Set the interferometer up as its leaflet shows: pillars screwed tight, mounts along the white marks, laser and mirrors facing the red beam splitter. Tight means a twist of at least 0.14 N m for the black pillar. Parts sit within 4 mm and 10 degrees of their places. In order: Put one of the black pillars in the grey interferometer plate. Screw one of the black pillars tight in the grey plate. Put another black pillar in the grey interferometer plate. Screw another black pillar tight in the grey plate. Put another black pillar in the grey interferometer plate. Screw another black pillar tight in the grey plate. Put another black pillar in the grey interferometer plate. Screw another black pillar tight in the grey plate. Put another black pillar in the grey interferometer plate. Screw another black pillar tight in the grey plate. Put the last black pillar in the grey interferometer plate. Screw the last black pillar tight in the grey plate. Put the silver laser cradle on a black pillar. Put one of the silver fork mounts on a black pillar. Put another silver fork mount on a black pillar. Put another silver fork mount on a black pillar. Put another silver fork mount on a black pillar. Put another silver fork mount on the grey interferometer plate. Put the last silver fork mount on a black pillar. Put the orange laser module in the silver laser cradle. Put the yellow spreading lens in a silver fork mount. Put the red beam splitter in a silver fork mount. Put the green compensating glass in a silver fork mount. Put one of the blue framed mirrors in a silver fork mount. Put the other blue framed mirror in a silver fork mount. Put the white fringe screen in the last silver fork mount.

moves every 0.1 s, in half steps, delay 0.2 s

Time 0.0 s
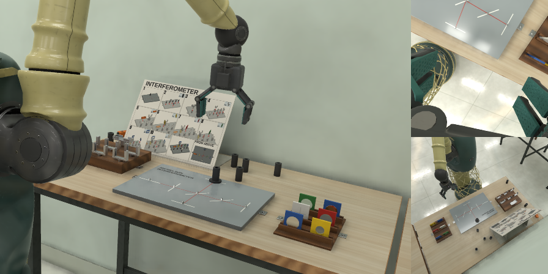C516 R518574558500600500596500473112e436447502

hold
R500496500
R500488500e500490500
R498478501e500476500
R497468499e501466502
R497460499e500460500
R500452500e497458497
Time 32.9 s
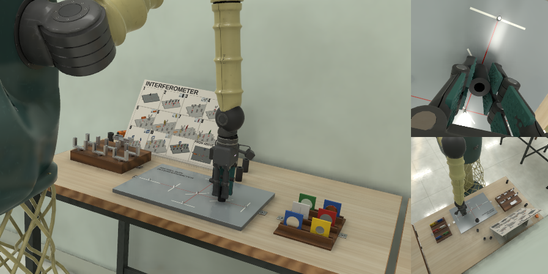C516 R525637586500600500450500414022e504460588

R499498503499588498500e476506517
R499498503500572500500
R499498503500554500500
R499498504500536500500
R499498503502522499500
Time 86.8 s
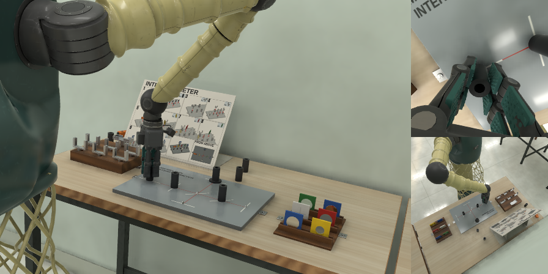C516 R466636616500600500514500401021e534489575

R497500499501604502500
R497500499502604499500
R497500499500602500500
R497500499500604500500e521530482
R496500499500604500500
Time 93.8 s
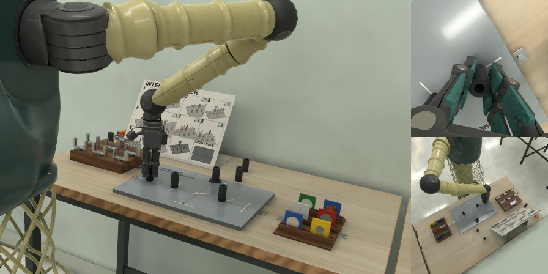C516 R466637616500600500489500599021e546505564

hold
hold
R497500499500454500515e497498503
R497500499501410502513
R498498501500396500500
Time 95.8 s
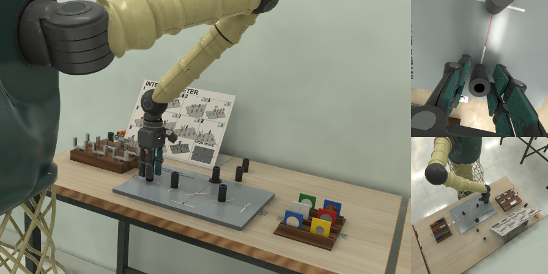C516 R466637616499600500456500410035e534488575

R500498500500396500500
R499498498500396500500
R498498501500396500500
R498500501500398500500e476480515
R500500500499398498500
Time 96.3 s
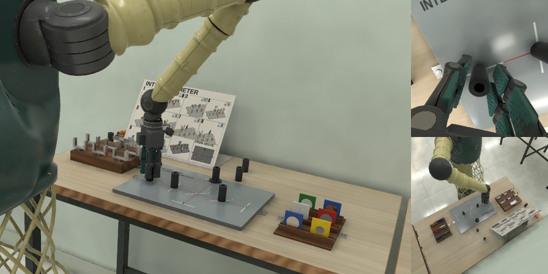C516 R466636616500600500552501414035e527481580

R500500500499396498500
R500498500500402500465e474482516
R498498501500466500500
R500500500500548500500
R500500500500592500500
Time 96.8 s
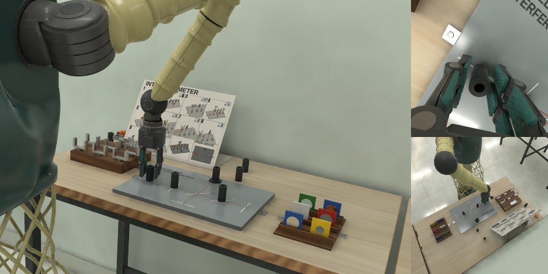C516 R466636616500600500600500497022e520475584

R500500500500602500500
R500500500500602500500e531526480
R498500501500600500500
R498500501500600500500
R498500501500600500500
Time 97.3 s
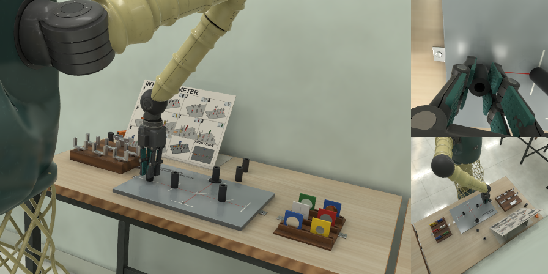C516 R466636616500600500571500429021e525480581

R498500501500600500500e529526481
R498500501500600500500
R497500499501600502500
R497500499500600500500
R497500499500598500500
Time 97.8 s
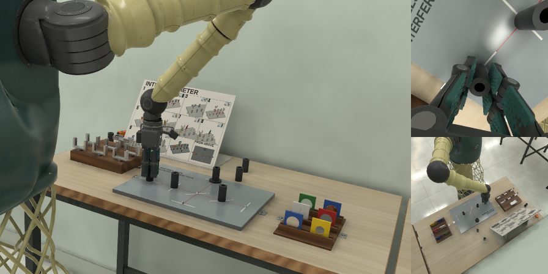C516 R466636616500600500473500404021e533487576

R497500499502598499500e525528481
R498500501500600500500
R497500499501600502500
R497500499502600499500
R497500499500600500500
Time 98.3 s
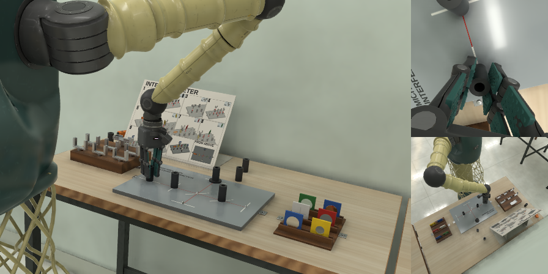C516 R466636616500600500406500466021e539494571

R497500499500600500500
R496500499500600500500
R496500499500602500500e519528483
R496500501501606502500
R498500501500604500500
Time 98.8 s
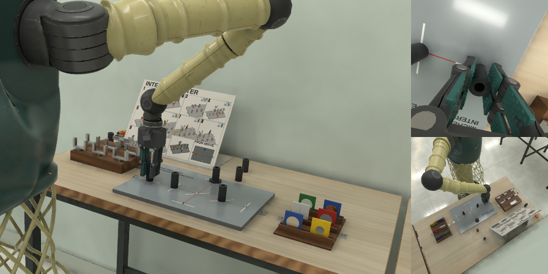C516 R466636615500600500417500555022e543500567

R496500499500602500500
R496500499501594502500
R496500499501578502500
R496500499500558500500
R498500501500542500500
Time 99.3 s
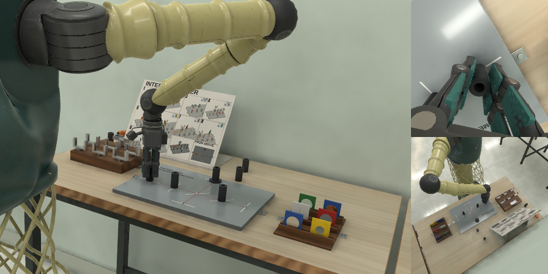C516 R466636616500600500493500600022e546506564

R497500499501526502500e509514488
R497500499501516502500
R496500499500508500500
hold
hold
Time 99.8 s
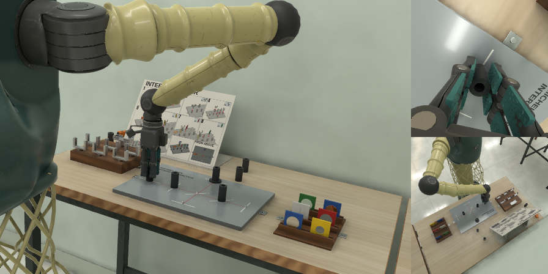C516 R466636616500600500522500597021e547508562

R496500499501458502514
R496500499499412503513
R497500499498396501500
R500500500500396500500
R500500500500396500500
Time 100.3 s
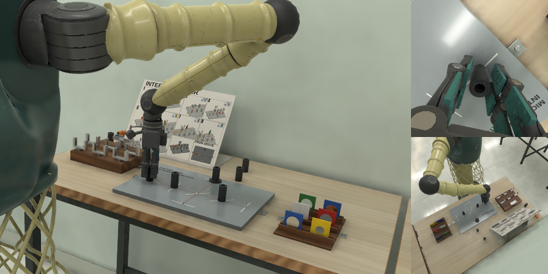C516 R465637616499600500481500598034e545504565

R500500500500396500500e488480513
R499498503500396500500
R500498500500398500466
R498498501500452500500
R499500498500538500500
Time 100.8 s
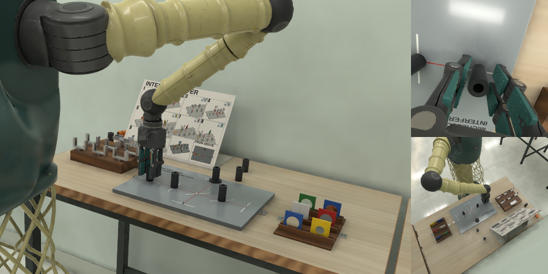C516 R466637616500600500407500537034e541498569

R499500498500590500500
R500500500500602500500
R498500501500602500500e517528483
R496500499500604500500
R496500499500600500500
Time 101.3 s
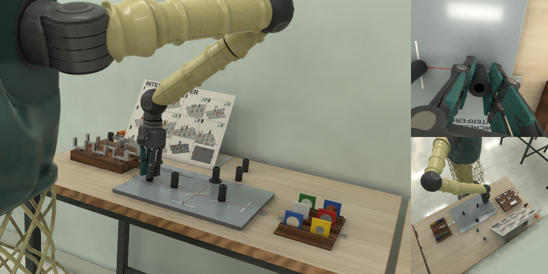C516 R466637616500600500436500577022e544502566

R498500501500588500500
R496500499501570502500
R496500499500552500500
R497500499500534500500
R497500499500520500500
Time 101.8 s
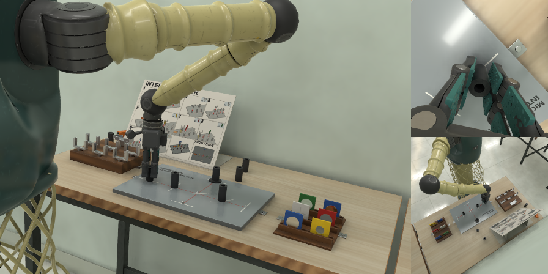C516 R466637616500600500505500600022e546506563

R496500499501512502500
hold
hold
R496498499500456500514e497496503
R496498499500412500513
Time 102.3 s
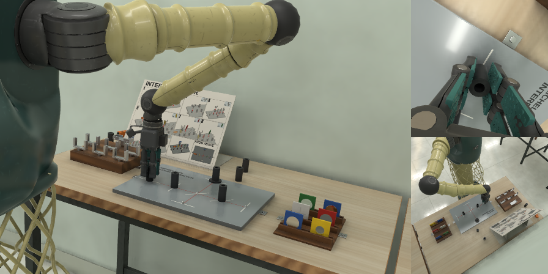C516 R466637616500600500524500597021e547507563

R496500499500396500500
R498500501500394500500
R500498500500394500500
R502498499500396500500
R500498500500398500500e486478514
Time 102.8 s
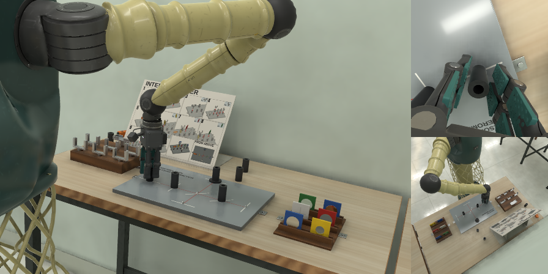C516 R465637616500600500444500583034e543501567

R500500500500398500500
R498500501500396500500
R500500500500396500500e484478514
R500498500500396500500
R500498500500396500500
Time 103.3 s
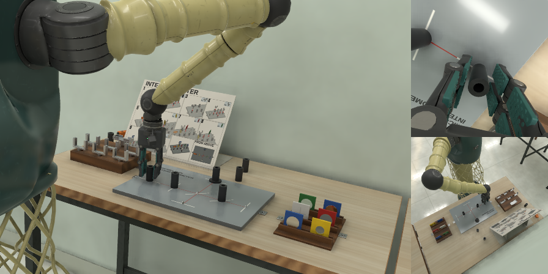C516 R465637616500600500400500498034e539495570

R500498500499396498500
R498500501499398498500e479478518
R498500501500398500500
R500500500500396500500
R500498500500422500466
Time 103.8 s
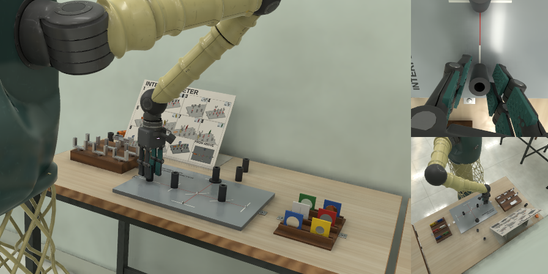C516 R465637616500600500447500415034e534488575

R498498501500502500500
R499500498498574501500e517520488
R497500499500602500500
R497500499500606500500e527530480
R496500501500608500500
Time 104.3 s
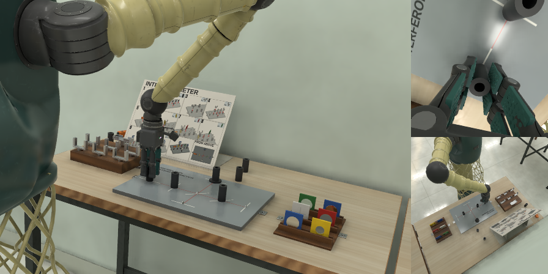C516 R466636616500600500453500411022e534488575

R498500501499610498500
R497500499502610499500
R497500499500608500500
R498500501501606502500
R497500499501610502500e525532476
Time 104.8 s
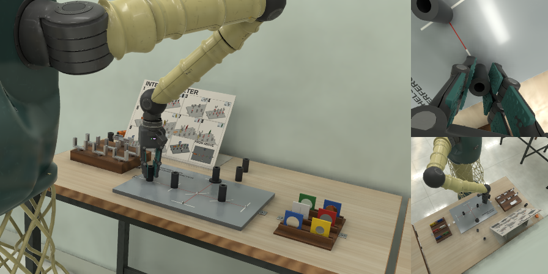C516 R466636616501600500402501481022e538494571

R496500499501608502500
R496500499500606500500
R496500499500608500500
R496500499501606502500
R496500499501600502500
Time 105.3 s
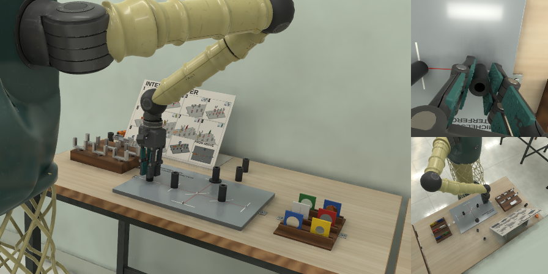C516 R466636616501600500439500579022e544502566

R496500499501584502500e514526485
R496500499500564500500
R496500499500548500500
R497500499500532500500
R497500499501520502500
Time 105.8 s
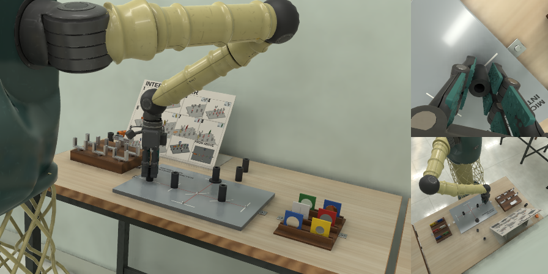C516 R466636616500600500506500600022e546507563

R496500499501510502500
hold
R496500499498502501500
hold
hold
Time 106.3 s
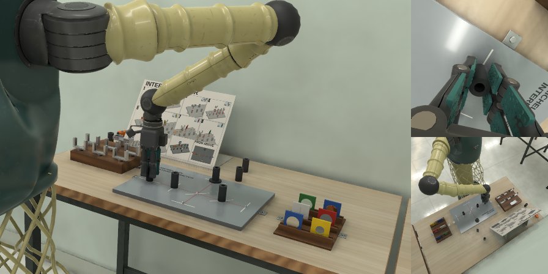C516 R466636616500600500523500597021e547508563

R496500499500456500515
R496500499500412500513
R497500499500396500500e488480513
R500498500500396500500
R500498500498396501500
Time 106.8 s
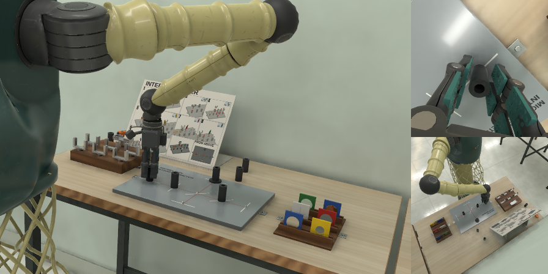C516 R465637616500600500481500598034e545504565

R500500500498396501500
R499500503500398500500e491480510
R500500500500398500500
R499498498500396500500
R500498500500396500500
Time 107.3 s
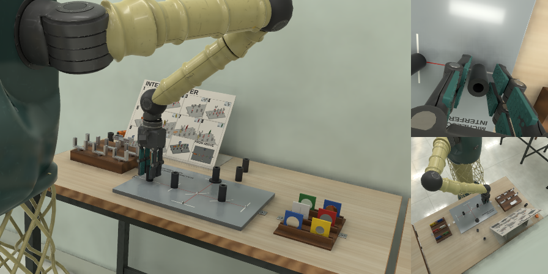C516 R466637616500600500407500537034e541498569

R500500500500396500500
R500498500500396500500
R500498500500398500500e480478516
R500500500500398500500
R500500500500396500500
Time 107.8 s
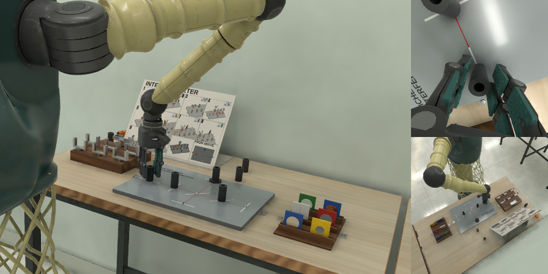C516 R466636616500600500419500442034e536491573

R498498501499396498500e478478516
R498498501499424498466
R500498500500502500500
R500500500500572500500
R500502500500600500500
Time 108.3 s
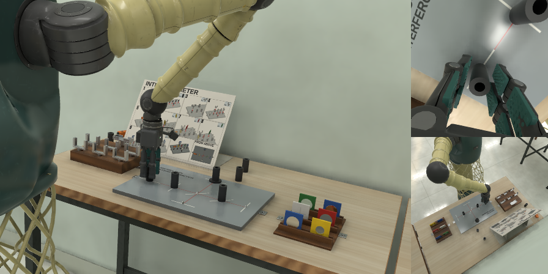C516 R466636616500600500486500401033e532486576

R498502501500606500500
R496502501500610500500
R496500501500610500500e525530481
R497500499502610499500
R497500499500608500500
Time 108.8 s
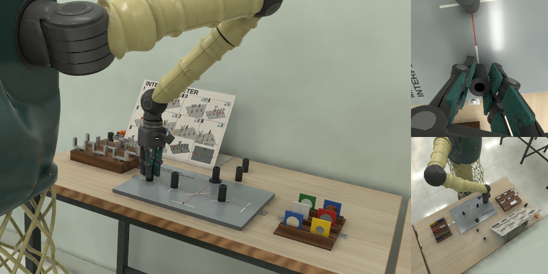C516 R466636616499600500412499452022e538493571

R496500499500606500500
R497500499500610500500
R496500499501608502500e520534480
R496500499501606502500
R496500499500608500500
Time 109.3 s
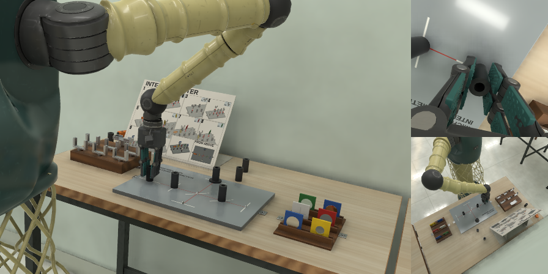C516 R466636616500600500412500548022e542500567

R496500499500608500500
R496500499500602500500
R497500499500586500500
R496500499501566502500e511522488
R496500499500548500500
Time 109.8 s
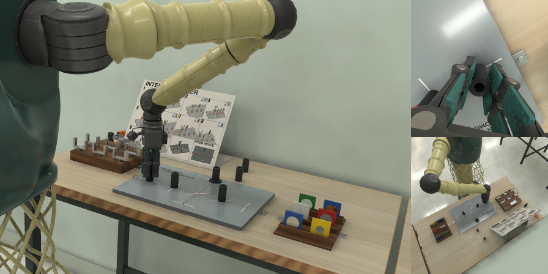C516 R466636616500600500489500599022e546505564

R497500499500532500500
R497500499500520500500
R496500499501510502500
hold
hold
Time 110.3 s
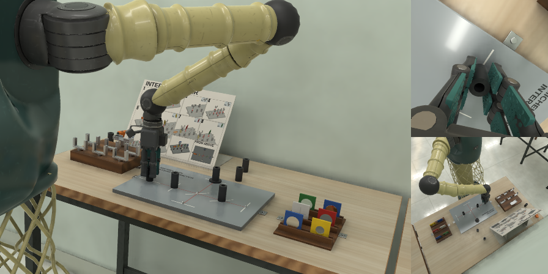C516 R466636616500600500521500598021e547508563

R496500499500502500514
hold
hold
R500500500
R500490500
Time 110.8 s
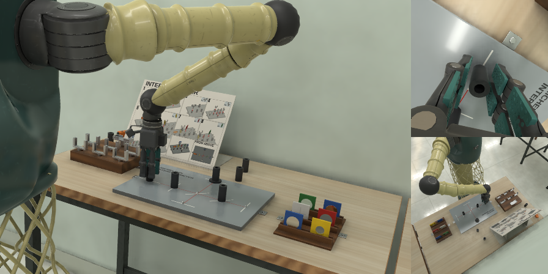C516 R465636616500600500523500597035e547508563

R500474500
R500458500
R500446500
R492444513500488500500
R477452538500464500500
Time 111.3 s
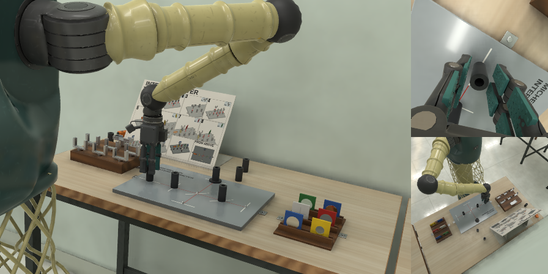C516 R466630616500600500523500597035e548503559

R464466566500442500520e464478549
R454482586499424498500e451488571
R449494597499414498500e441494580
R447498602500408500500e434504583
R446500600500408500500e438512575
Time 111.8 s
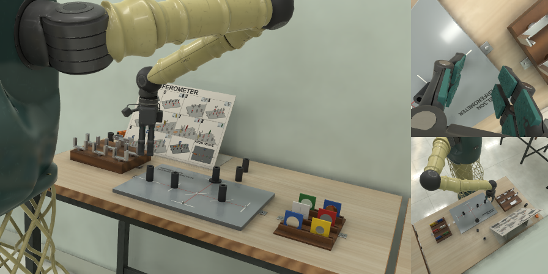C516 R458620632500600500474500597055e537497574

R446500600501410502500
R446502600501410502500
R447502597502410499500
R449500597502412499500
R449500597503412501500
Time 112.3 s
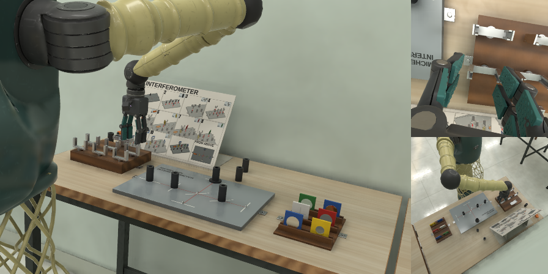C516 R443620659500600499409500542055e519502594

R451502594503414501500
R452502593502416499500
R451502594502414499500
R451502594503414501500
R450502592503416501500
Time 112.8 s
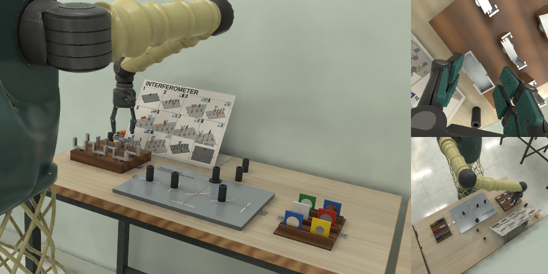C516 R431620683500600499405500469055e505509606

R454504591502418499500
R459508582502426499500
R465512568502438499500
R476516547504458499500
R488518526504476499500
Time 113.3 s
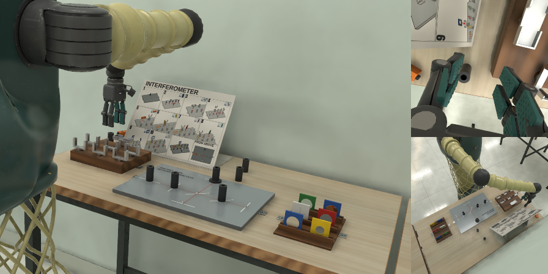C516 R417622710500600498459498409055e480523619

R500510511502490499500
R501504502
hold
hold
R500512500
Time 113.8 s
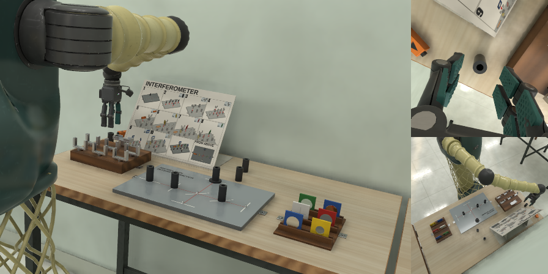C516 R415625715500600499475499403055e475526620

R502526499
R502538499
R503542501
R499546498
R499544498
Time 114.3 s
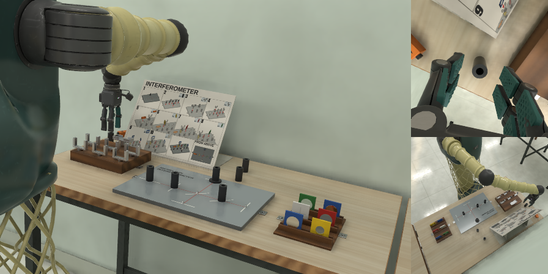C516 R415631715500600499475500403055e474530620

R500534500503500501500
R500528500
R499514498
hold
R500498500
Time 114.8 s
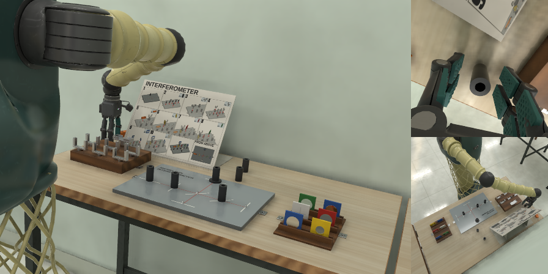C516 R415641715500600500475500403055e473536620

R500500500
R500500500500500500460
R500500500500500500460
R500500500500500500460
R498500501500500500463
